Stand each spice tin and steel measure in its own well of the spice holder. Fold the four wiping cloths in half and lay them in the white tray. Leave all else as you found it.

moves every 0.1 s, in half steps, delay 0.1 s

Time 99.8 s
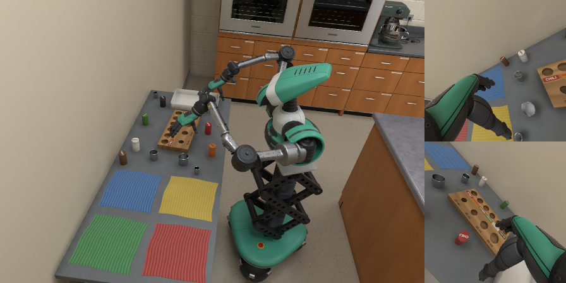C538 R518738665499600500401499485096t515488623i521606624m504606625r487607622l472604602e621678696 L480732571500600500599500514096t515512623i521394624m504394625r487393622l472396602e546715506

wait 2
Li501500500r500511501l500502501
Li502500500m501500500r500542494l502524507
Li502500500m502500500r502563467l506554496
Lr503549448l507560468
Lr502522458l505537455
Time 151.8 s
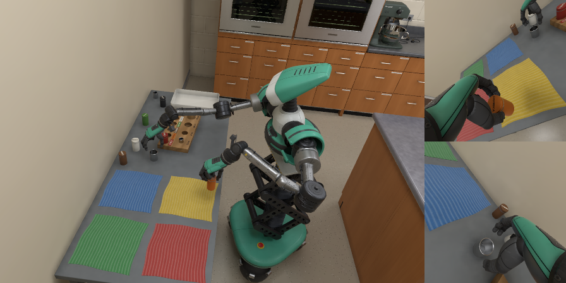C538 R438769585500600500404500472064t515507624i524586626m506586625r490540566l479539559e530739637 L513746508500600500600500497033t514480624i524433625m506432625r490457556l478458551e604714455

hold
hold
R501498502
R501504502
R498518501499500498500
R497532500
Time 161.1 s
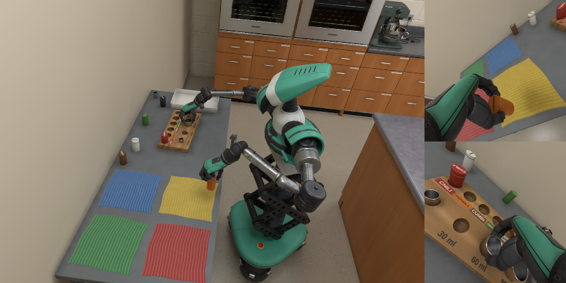C538 R480776659500600500400500506038t515518624i523572625m506572625r490543556l478542551e577746700 L513746507500600500600500497033t515480624i524433625m506432625r490457556l478458551e604714455

hold
hold
Rt500508499i500497500m500496499
Rt501500500i500499500m500499500
Rt500499500i500501500m500501500
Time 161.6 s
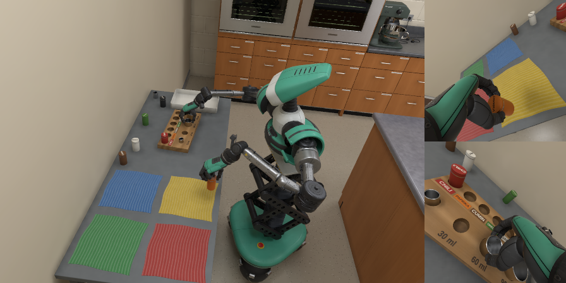C538 R481776659500600500400500506039t515518624i524572626m506572625r490543556l478542551e577746700 L513746507500600500600500497033t515480624i524433625m506432625r490457556l478458551e604714455

Rt500499500i500502500m500502500
Rt500498500i500503500m500502500
Rt500497500i500503500m500503500
Rt500496500i500506500m500506500r500499502l500498502
Rt500498500r500498506l501497503
Rr500500505l500498505
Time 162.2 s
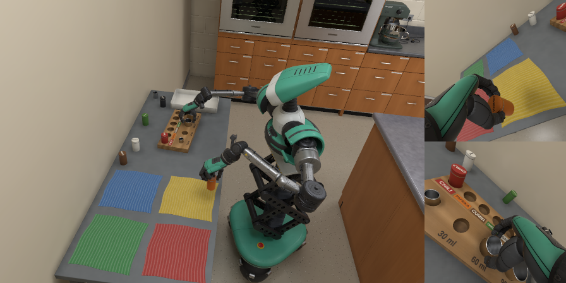C538 R481776659500600500400500506050t515513624i524578626m506578625r490542557l478540552e577746700 L513746507500600500600500497033t515480624i524433625m506432625r490457556l478458551e604714455

Rr500499503
Rr500500502l500500503
Rr500500502
Rr500500502l501500502 Lt500482496
Rr500500502
Rr500500502l500500502
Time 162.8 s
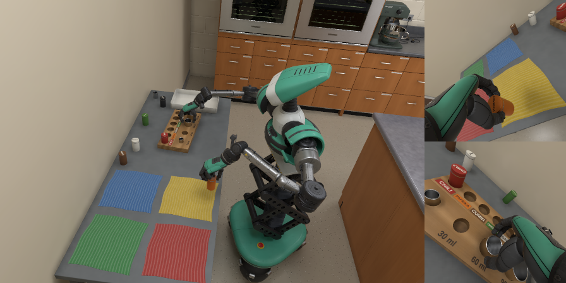C538 R481776659500600500400500506052t515513624i524580625m506580625r490541563l478539558e577746700 L513746507500600500600500497033t515480624i524433625m506432625r490457556l478458551e604714455

R501490502t500499500i500501500m501501500
R501474502r500499501l500500501
R499452498i500501500r500499501
R496434498500502500500m500501500
R487430492500506500500
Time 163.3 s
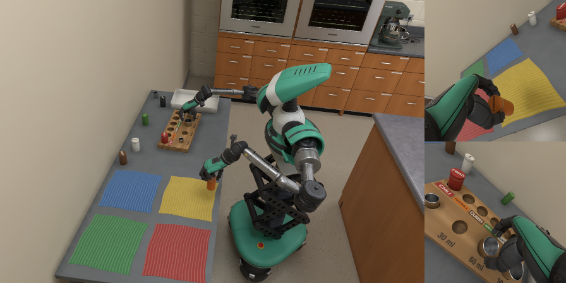C538 R481770659500600500400500506053t515512624i524581625m507581625r490540566l478539560e576745700 L513746507500600500600500497033t515480624i524433625m506432625r490457556l478458551e604714455

R471436484500510500500
R460448477500514500500
R458460477500514500500
R463472478500512500500
R472482483500510500500
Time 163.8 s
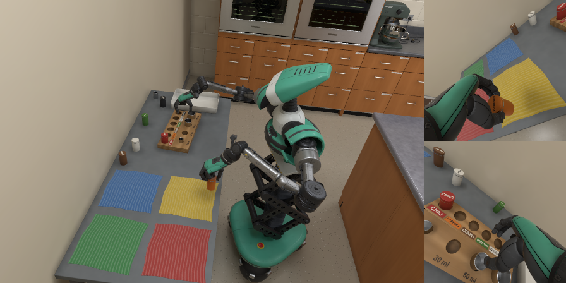C538 R473755655500600500401500515054t515512624i524581625m507581625r490540566l478539560e562744693 L513746507500600500600500497033t515480624i524433625m506432625r490457556l478458551e604714455

R483488490500508503500
hold
R500498500500500500500
hold
hold
B501497498
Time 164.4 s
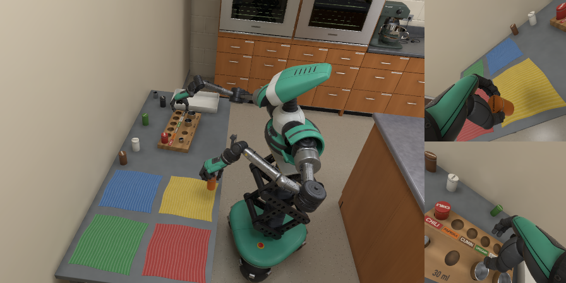C538 R469752653500600500402500520054t515512624i524581625m507581625r490540566l478539560e557745689 L513746507500600500600500497033t515480624i524433625m506432625r490457556l478458551e604714455

B505489492
B511477484
B516464476
B520454469
B523447464
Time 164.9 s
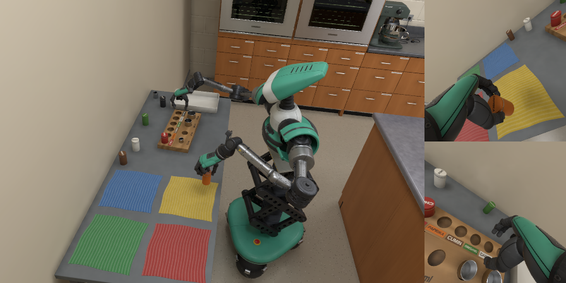C538 R467751666500600500403500524054t515512624i524581625m507581625r490540566l479539560e556745699 L505746519500600500600500493033t515480624i524433625m506432625r490457556l478458551e593714464

B525443461
B525442460
B524444461
B522449465
B519456470
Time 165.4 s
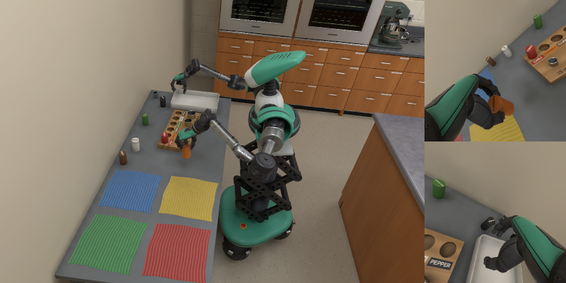C538 R464752716500600499407500538054t515512624i524581625m507581625r490540566l478539560e557745735 L480746566500600500598500479033t515480624i524433625m506432625r490457556l478458551e560714497

B514466477
B510478484
B505490493
hold
hold
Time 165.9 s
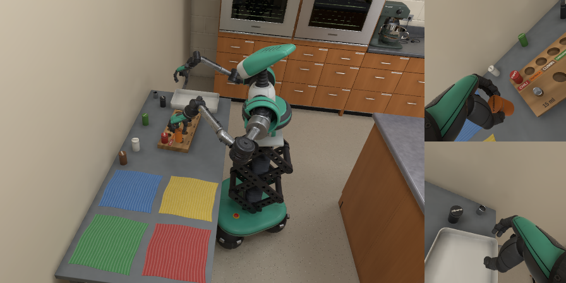C538 R465753744500600499411500545054t515512624i524581625m507581625r490540566l478539560e560745755 L470746592500600499596499471033t515480624i524433625m506432625r490457556l478458551e545714517

hold
hold
hold
hold
hold
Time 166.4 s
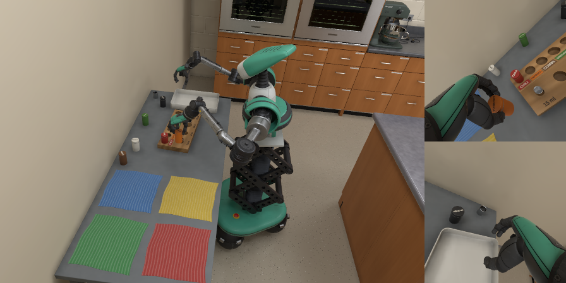C538 R465752742500600499411500545054t515512624i524581625m507581625r490540566l478539560e559745754 L471746591500600500596500472033t515480624i524433625m506432625r490457556l478458551e545714517

hold
R484502502498504501500 L494500515500502500500
R464506505497510502500 L485502536500506500500
R445510506495516504500 L474506555500510500500
R433512508495520506500 L466508565500510500500
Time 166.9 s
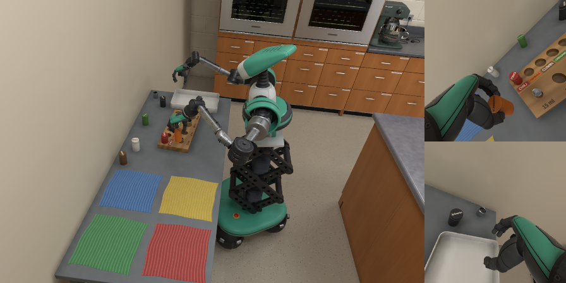C538 R462753743499600498412500548054t515512624i524581625m507581625r490540566l478539560e556745753 L469746594500600500595500470033t515480624i524433625m506432625r490457556l478458551e541715519

R428514507495522506500 L466506571500510500500
R428512507495522506500 L468506571501512502500
R429510508495522506500 L468506571501512502500
R429512508495522506500 L468506571501512502500e447500550
R427514510495522506500 L468508571501512502500e451498552
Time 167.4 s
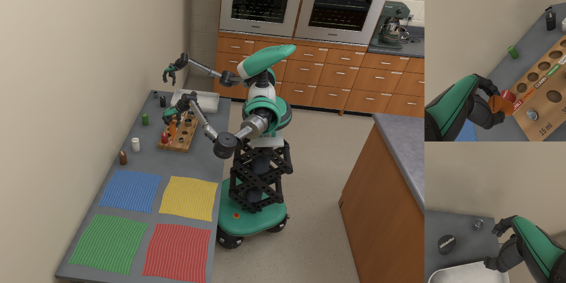C538 R443756745494600493423500564054t515512624i524581625m507581625r490540566l478539560e542744743 L461748613500600500592500460033t515480624i524433625m506432625r490457556l478458551e525717530

R427514510495522506500 L469512568501512502500
R432520506495520506500 L473528560500510500500
R439532506495518506500 L480546547500506500500
R459542506498512507500 L489554526501504502500
R480546503501506504500 L496552508
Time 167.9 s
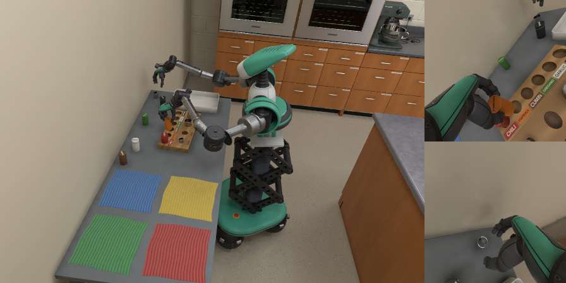C538 R424762746488599489436501577054t515512624i524581625m507581625r490540566l478539560e529738731 L453755629501600500587499451033t515480624i524433625m506432625r490457556l478458551e514719543

R494540502 L502542499
R498528501 L504530499
R500514500 L503516500
R500506500
hold
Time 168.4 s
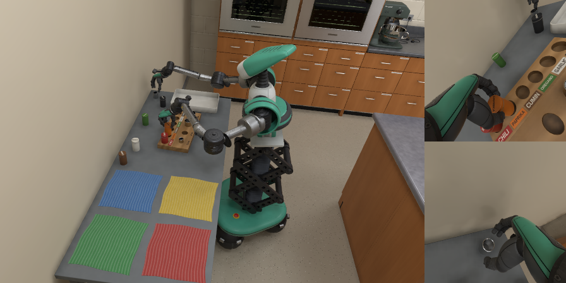C538 R421771747486599490438500578054t515512624i524581625m507581625r490540566l478539560e528740728 L453765631500600500587500451033t515480624i524433625m506432625r490457556l478458551e515723543

hold
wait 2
R500496500
Lt502482496
hold
hold
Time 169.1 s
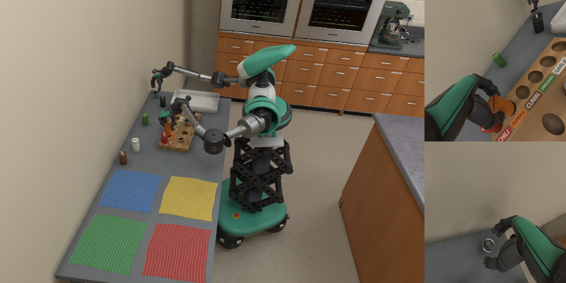C538 R421770747486599490438500578054t515512624i524581625m507581625r490540566l478539560e528740728 L453765631500600500587500451033t515480624i524433625m506432625r490457556l478458551e515723543

L500500500
L498504504
L498508504
L500510503
L500508500
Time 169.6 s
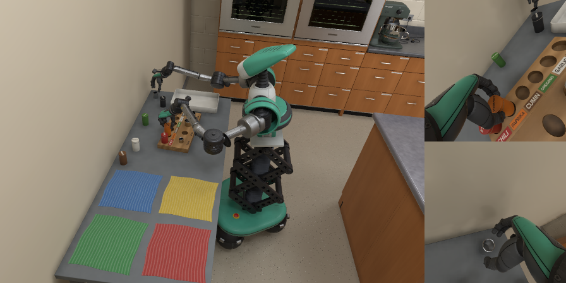C538 R421770747486599490438500578054t515512624i524581625m507581625r490540566l478539560e528740728 L452766631500600500587500451033t515480624i524433625m506432625r490457556l478458551e514723544

L500508500
L500508500
L500508500
L502508499
L502508499
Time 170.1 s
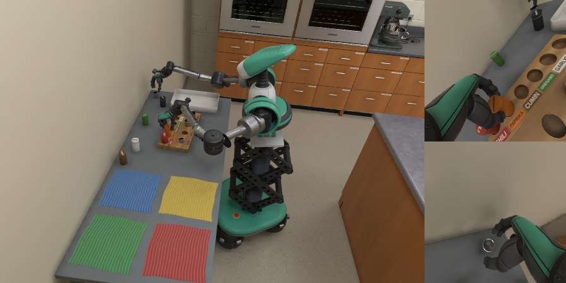C538 R421770747486599490438500578054t515512624i524581625m507581625r490540566l478539560e528740728 L452769631500600500587500451033t515480624i524433625m506432625r490457556l478458551e515725544

L500508500e498496501
L500508500
L501508502
L502508499
L502508499
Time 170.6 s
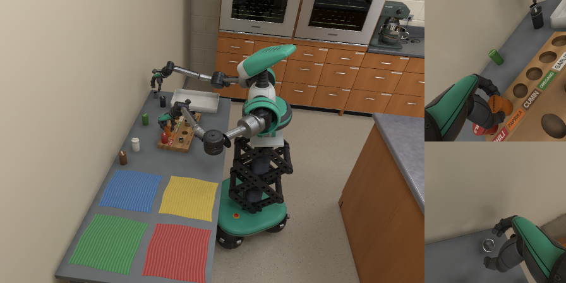C538 R421770747486599490438500578054t515512624i524581625m507581625r490540566l478539560e528740728 L452771631500600500587500451033t515480624i524433625m506432625r490457556l478458551e515725544

L500508500
L501506502
Lt500482496
hold
hold
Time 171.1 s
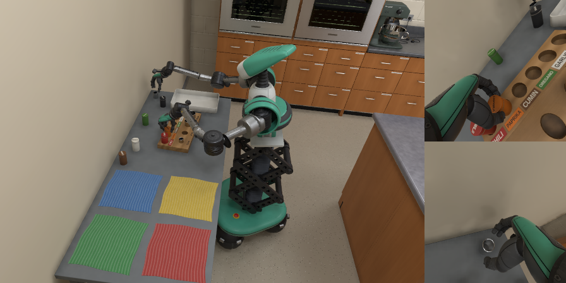C538 R421770747486599490438500578054t515512624i524581625m507581625r490540566l478539560e528740728 L452772631500600500587500451033t515480624i524433625m506432625r490457556l478458551e515725544

Lt500491498i499504499m500505498
Lt501500500i500501500m500501500
Lt500501500i500499500m500499500
Lt500501500i500498500m500498500
Lt500501500i500497500m500498500
Lt500502500i500497500m500497500
L500500500t500506500i500491500m500491500r500502503l501502502
Lt500504500m500492500r501503504l500501503
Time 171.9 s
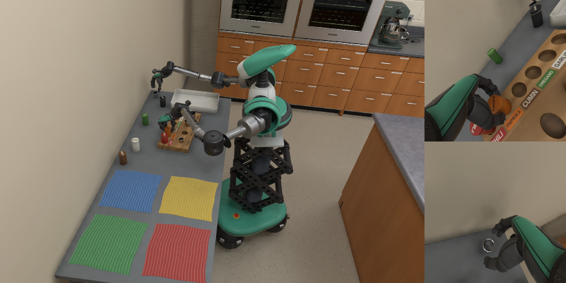C538 R421770747486599490438500578054t515512624i524581625m507581625r490540566l478539560e528740728 L452773631500600500587500451040t515484624i524429625m506428625r490457556l478458551e515725544

Lt500501500i500494500r500502506l501502505
Ll500501504
hold
Lr500500502l500500502
Li500499500r500500502
Lr500500502l501500502
Lr500500502
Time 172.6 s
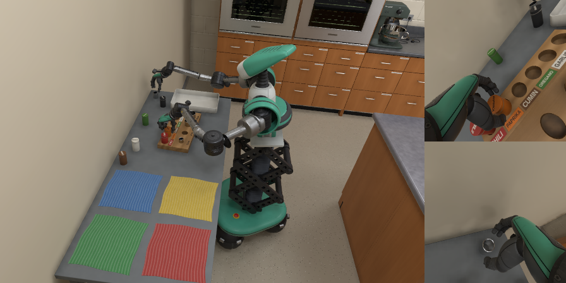C538 R421770747486599490438500578054t515512624i524581625m507581625r490540566l478539560e528740728 L452773631500600500587500451050t515486624i524421625m506421625r490460564l478460558e515725544

L500490500t500503500i500497500m500497500
L500472500l500500501
L499450496500498500500
L497432492500494500500
L490436483503486500500
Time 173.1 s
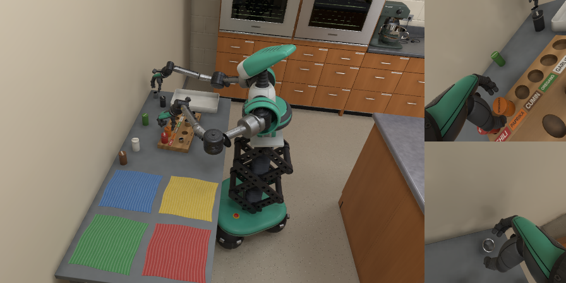C538 R421770747486599490438500578054t515512624i524581625m507581625r490540566l478539560e528740728 L452765631500600500588500452055t515488624i524418625m506418625r490460566l478460559e515724543

L480454470506476501500
L474478459506468501500
L473490458506466501500e509492486
L473498458507466502500e507494490
L473500458507466502500e507498490
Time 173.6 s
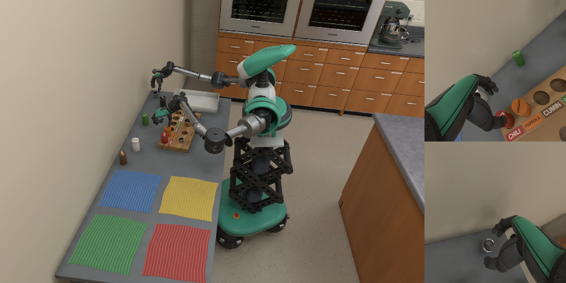C538 R421770747486599490438500578054t515512624i524581625m507581625r490540566l478539560e528740728 L446757622499600505597503475056t515488624i524418625m506418625r490460566l478460560e516720541

L476502458506466501500
L476500458506466501500
L474498459505466504500
L474498459507466502500
L474500459506466501500
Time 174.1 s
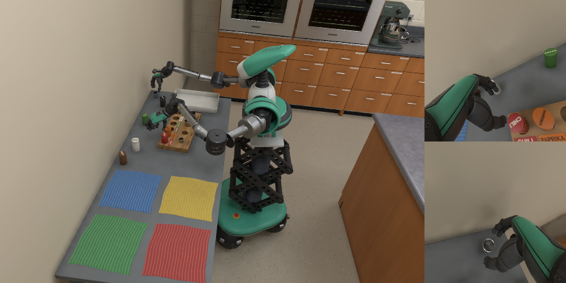C538 R421770747486599490438500578054t515512624i524581625m507581625r490540566l478539560e528740728 L439757611494599510600505507056t515488624i524418625m506418625r490460566l478460560e517720539

L474500459506466501500
L474500459506466501500
L474498459505466504500
L474500459505466504500
L476500458506466501500e496494505
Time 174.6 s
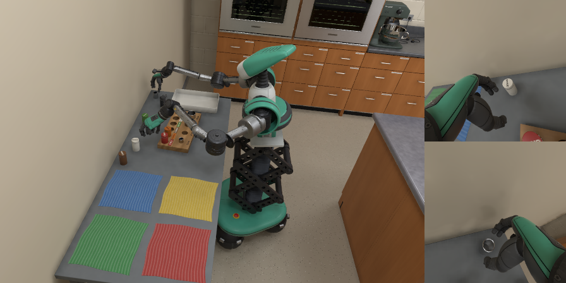C538 R421770747486599490438500578054t515512624i524581625m507581625r490540566l478539560e528740728 L431757600489598514592505538056t515488624i524418625m506418625r490460566l478460560e517721539

L476500458506466501500
L474498459507466502500
L473500460507466502500
L470500457506464501500
L464504455506466501500
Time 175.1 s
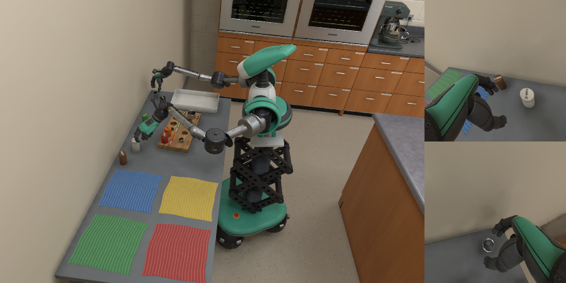C538 R421770747486599490438500578054t515512624i524581625m507581625r490540566l478539560e528740728 L424757589484597516576502565056t515488624i524418625m506418625r490460566l478460560e516721541

L455508454504470502500
L445514454504476502500
L437518460504484502500
L439520466501492502500
L444518472
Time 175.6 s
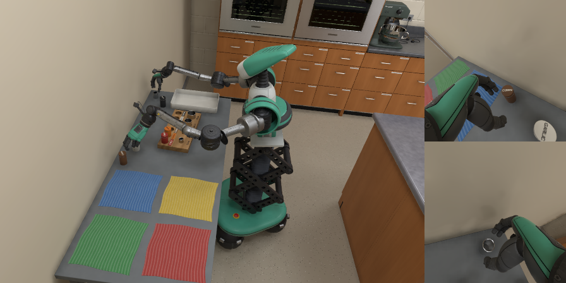C538 R421770747486599490438500578054t515512624i524581625m507581625r490540566l478539560e528740728 L410761578480597516560499580056t515488624i524418625m506418625r490460566l478460560e511722549

L454514479
L466510485
L478506491
hold
hold
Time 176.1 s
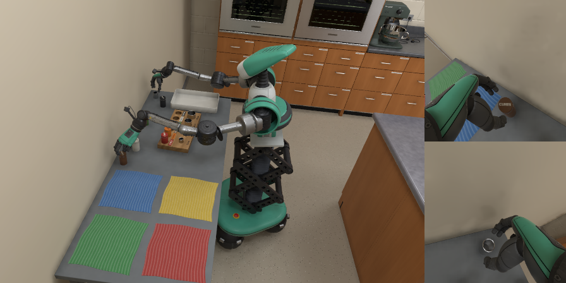C538 R421770747486599490438500578054t515512624i524581625m507581625r490540566l478539560e528740728 L400764573480597516559500580056t515488624i524418625m506418625r490460566l478460560e507722558

hold
L502500499
R498504501
R492514506
R490522507
R494526505
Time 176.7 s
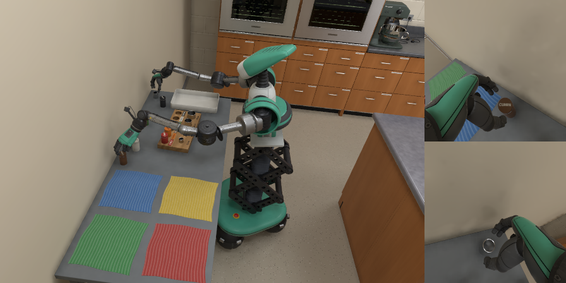C538 R420772747486599490438500578054t515512624i524581625m507581625r490540566l478539560e527739727 L400764573479597515559500580056t515488624i524418625m506418625r490460566l478460560e507722558

R498528504
R498528501
R500522500
hold
hold
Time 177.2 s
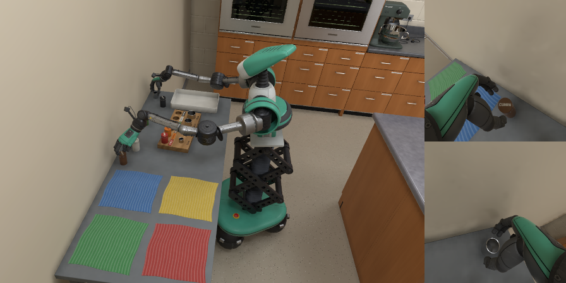C538 R419779748486599490438500578054t515512624i524581625m507581625r490540566l478539560e527740726 L400764573479597515559500580056t515488624i524418625m506418625r490460566l478460560e507722558

hold
Rt500505500i500495500m500495500
hold
Rt500505500i500495500m500495500
Rt500504500i500495500m500495500
